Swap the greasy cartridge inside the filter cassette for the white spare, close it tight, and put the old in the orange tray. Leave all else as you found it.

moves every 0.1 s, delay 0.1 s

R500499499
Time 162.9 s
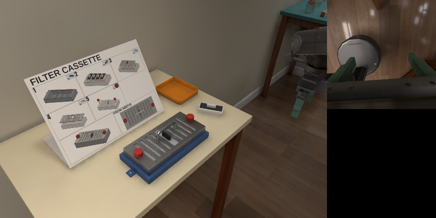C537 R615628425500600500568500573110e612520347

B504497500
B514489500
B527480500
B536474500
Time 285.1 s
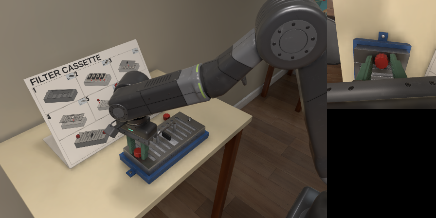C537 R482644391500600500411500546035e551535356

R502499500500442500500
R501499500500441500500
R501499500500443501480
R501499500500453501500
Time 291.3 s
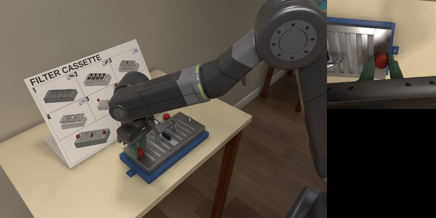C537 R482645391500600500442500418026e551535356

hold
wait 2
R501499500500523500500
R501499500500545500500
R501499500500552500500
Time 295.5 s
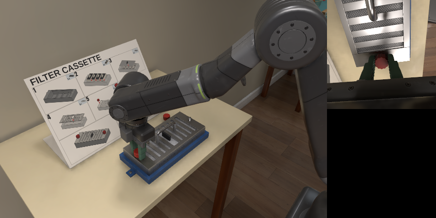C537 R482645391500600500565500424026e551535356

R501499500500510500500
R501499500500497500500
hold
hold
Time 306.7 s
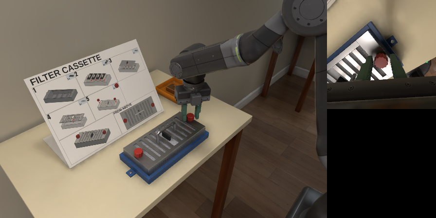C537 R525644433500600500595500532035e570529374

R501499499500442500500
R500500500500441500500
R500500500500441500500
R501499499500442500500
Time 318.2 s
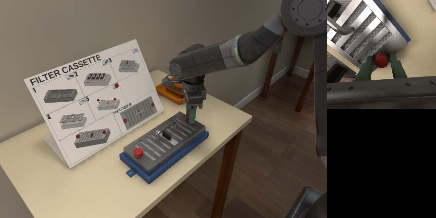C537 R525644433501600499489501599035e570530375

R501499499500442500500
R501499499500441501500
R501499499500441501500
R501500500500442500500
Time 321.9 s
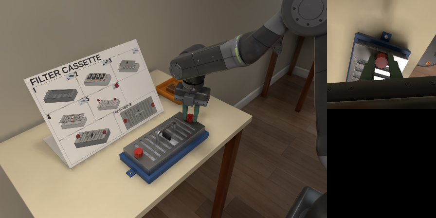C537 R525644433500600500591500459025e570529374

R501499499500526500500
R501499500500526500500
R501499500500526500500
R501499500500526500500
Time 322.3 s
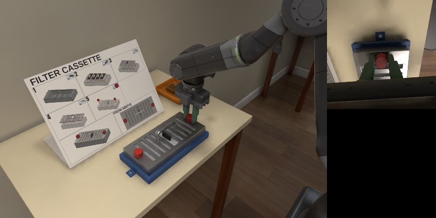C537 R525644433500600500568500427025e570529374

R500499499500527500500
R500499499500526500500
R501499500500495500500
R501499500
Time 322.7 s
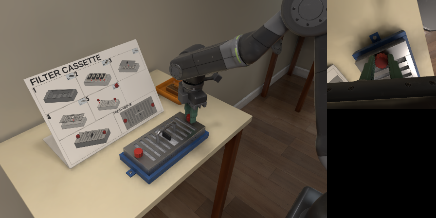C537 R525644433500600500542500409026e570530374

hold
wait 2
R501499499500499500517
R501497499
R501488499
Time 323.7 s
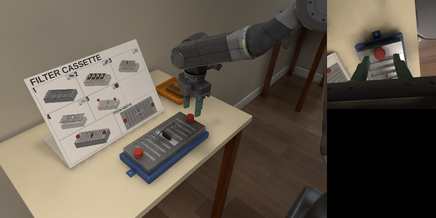C537 R526635432500600500556500417048e574526371

R522460477500463500510
R522467478500464500500
R517475482499472500504
R511484488499482499500
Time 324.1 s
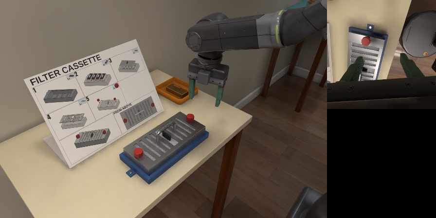C537 R535617422499600501590501457080e588519359

R507491493500490499500
R503496497500495500500
hold
hold
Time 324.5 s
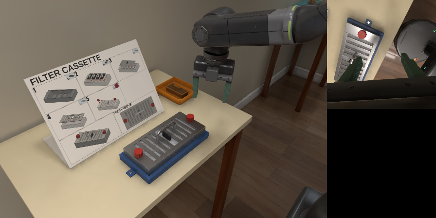C537 R537614420500600500596500471080e592518355

hold
hold
hold
hold
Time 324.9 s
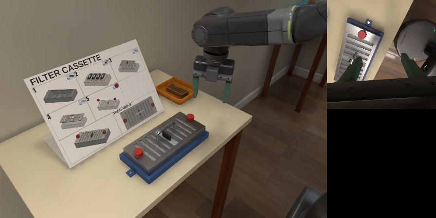C537 R537614420500600500596500471080e592518355

hold
hold
hold
hold
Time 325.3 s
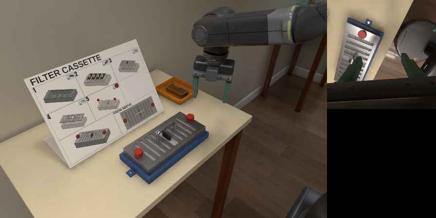C537 R537614420500600500596500471080e592518355

done
